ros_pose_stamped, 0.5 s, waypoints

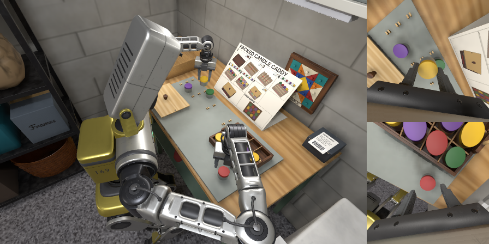R 372 -103 97, -1 0 -100, 89 -45 0, 62. L 451 445 126, 0 1 -100, 89 -45 0, 46. Base. Camera 117 -467 818, 15 65 -74, 97 -23 -1
right_pose: {position: {x: 0.3720, y: -0.1029, z: 0.0974}, orientation: {x: -0.850, y: -0.526, z: 0.003, w: 0.001}}
right_gripper: {position: 0.0620}
left_pose: {position: {x: 0.4513, y: 0.4451, z: 0.1257}, orientation: {x: -0.851, y: -0.525, z: -0.002, w: 0.002}}
left_gripper: {position: 0.0459}
base: {forward: 0.0000, left: 0.0000, turn_left: 0.000}

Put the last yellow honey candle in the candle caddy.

right_pose: {position: {x: 0.3729, y: -0.1010, z: 0.0857}, orientation: {x: -0.851, y: -0.525, z: 0.000, w: 0.001}}
left_pose: {position: {x: 0.4910, y: 0.2658, z: 0.1321}, orientation: {x: -0.852, y: -0.524, z: -0.001, w: 0.002}}
left_gripper: {position: 0.0361}
base: {forward: -0.0001, left: 0.0000, turn_left: 0.000}
